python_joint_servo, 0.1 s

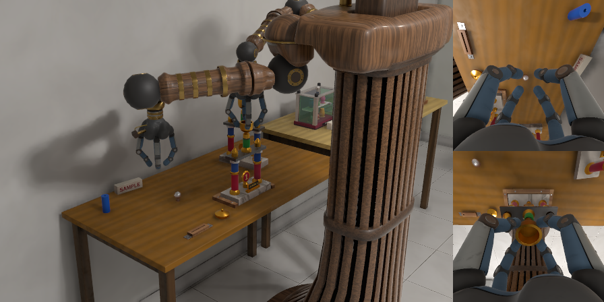R joints 26 105 -101 131 94 -72 -123, 446 1 1032, 0 0 -100, -70 -71 0, 53, tips 0 -36 179, 37 0 179, 0 37 179, -37 0 178. L joints 61 88 -105 111 82 -76 -79, 623 325 918, 0 0 -100, 64 77 0, 40, tips 0 30 179, 29 0 178, 0 -30 178, -30 0 179. Torso joints 354. Base. Camera -878 1619 1713, 62 -70 -36, -75 -66 -1
right.servo_j([0.454, 1.830, -1.757, 2.285, 1.646, -1.260, -2.139])
right.gripper.move(0.053)
right.move_thumb(0.000, -0.036, 0.179)
right.move_index(0.037, 0.000, 0.179)
right.move_middle(0.000, 0.037, 0.179)
right.move_ring(-0.037, 0.000, 0.178)
left.servo_j([1.057, 1.539, -1.838, 1.934, 1.436, -1.327, -1.371])
left.gripper.move(0.040)
left.move_thumb(0.000, 0.030, 0.179)
left.move_index(0.029, 0.000, 0.178)
left.move_middle(0.000, -0.030, 0.178)
left.move_ring(-0.030, 0.000, 0.179)
torso.move(0.354)
base.move(0.000, 0.000, 0.000)

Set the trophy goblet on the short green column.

right.servo_j([0.453, 1.837, -1.760, 2.286, 1.650, -1.253, -2.066])
right.gripper.move(0.038)
right.move_thumb(0.000, -0.031, 0.177)
right.move_index(0.030, 0.000, 0.177)
right.move_middle(0.000, 0.030, 0.177)
right.move_ring(-0.033, 0.000, 0.177)
left.gripper.move(0.041)
left.move_index(0.030, 0.000, 0.179)
left.move_middle(0.000, -0.030, 0.179)
